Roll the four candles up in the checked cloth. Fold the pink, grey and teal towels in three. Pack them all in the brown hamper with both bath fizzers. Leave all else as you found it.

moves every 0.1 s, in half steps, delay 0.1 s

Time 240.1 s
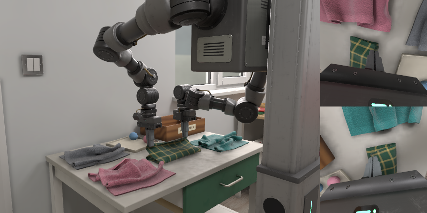C509 R530584570506600494569492428002e595545542 L490584531506600494431508572002e456478496

R488516514492500493500 L486516514492498493500
R487514512491500490500 L487514512492500493500
R489514511493500491500 L490514509492500493500
R493510508494500493500 L493510508494500493500
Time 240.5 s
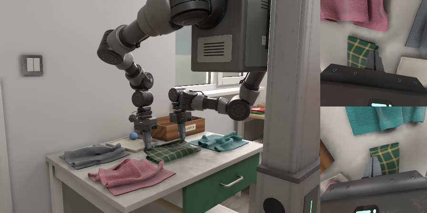C509 R528587573512599488568483429002e588543542 L487587534512599488431517570002e459481498

R496506505495500496500 L495506507495500496500
R499502502
L500502500
R500500500 L499500497500500500500
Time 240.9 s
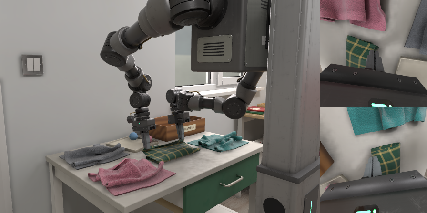C509 R527588573514598485568479430002e584542543 L486589535514598485431521570002e461482500

hold
L500500500
hold
R503496499502500501500 L503498499502500501500
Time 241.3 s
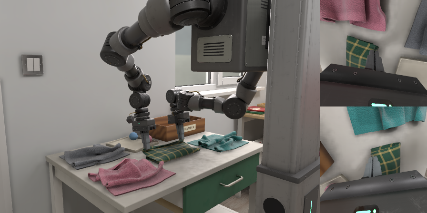C509 R527588573514598485568479430002e584542543 L486589535514598485431521570002e461482500

R507492494505500504500 L505492493505500504500
R512486487508500507500 L512484487508500507500
R518478481513500512500e548514498 L518476481513500512500e477476488
R522472477514498514500e561516499 L522470477516500515500
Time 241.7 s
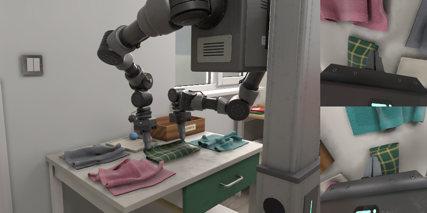C509 R528586572511599490569485429002e588543543 L488587534511599489431515571002e459481498

R528472473514498514500e565516498 L526470474516502515500
R530472469514500514500e568514497 L528470473516500515500
R531470467515500517500e571510501 L532468470516500515500
R533468466517500518500 L534466464516500515500
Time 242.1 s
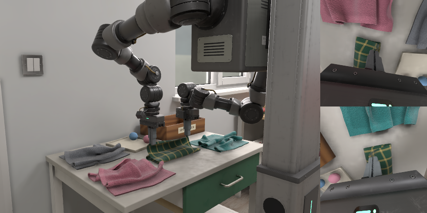C509 R534580566500600501570501428002e601546542 L493580528500600501430499572002e455476496

R537466463517500516500 L537464461517500518500
R541468458516500515500 L541468458515500517500
R541476456512500513500 L543476457512500513500
R542488454507500509500 L542488454509500510500
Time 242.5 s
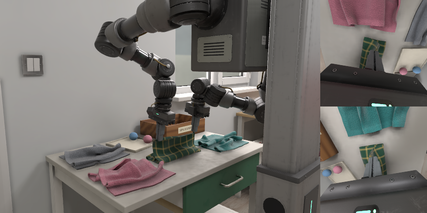C509 R541574558488599512569517430002e617546546 L501574520489599512431483571002e457473499

R543500453504500506500 L543500453506500507500
R544510451503500503500 L544512451503500503500e552524532
R544518451504500501500 L545518451501500503500e559524535
R545522453 L544522451501500503500e566524535
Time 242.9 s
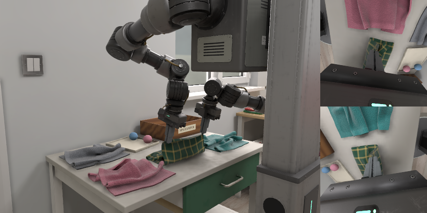C509 R550574548484597516568523430002e630545548 L510574510485597517432477570002e466477505

R542526454501500503500 L542526454e564532528
R538530459497500501500 L536530459
R532534463496500499500 L532534463496500499500
R529538466494500493500 L529538466493500495500
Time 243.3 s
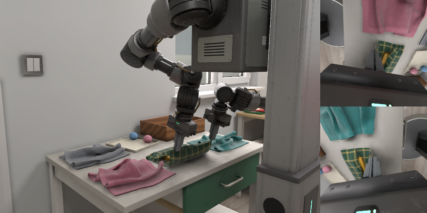C509 R559580540484597516568523430002e640542550 L518580501484597517432477570002e478483511

R525542469494500493500 L525544469492500493500
R525544471492498493500 L524544473493500491500
R522542477492500493500 L521540476492500493500
R519536480492500493500 L519536480492500493500
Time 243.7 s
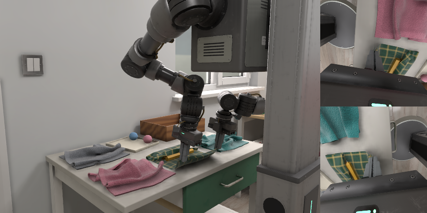C509 R564588533488599512569516430002e645542545 L523588495489599512431484571002e479493507

R515530484492500493500 L516532483492500493500
R512526487492500493500 L512526486492500493500e477532467
R509524489494500493500 L511522489494500493500e476534464
R508520490496500494500 L508520490494500493500e479530468
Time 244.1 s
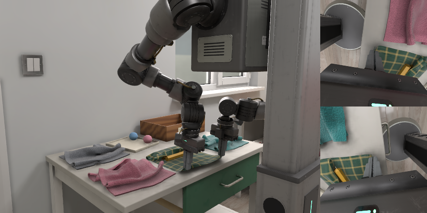C509 R567595530494600506570509429002e647544535 L526595492493600506431491572002e477500502

R507514494498500495500 L505514493496500494500e483522474
R503508497497500497500 L503508497e489516480
hold
hold
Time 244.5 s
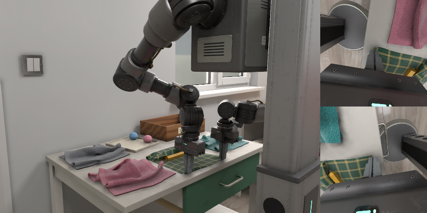C509 R568597529496600503570505429002e646544531 L527597491497600504431495572002e473505496

hold
R502500501500500500528 L501500498500500500528
hold
hold
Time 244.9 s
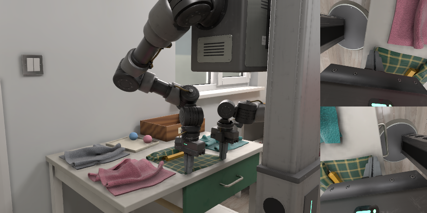C509 R568597529496600503570505429005e646545531 L527597491497600504431495572004e473505496

hold
hold
hold
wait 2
R498492499 L499490502
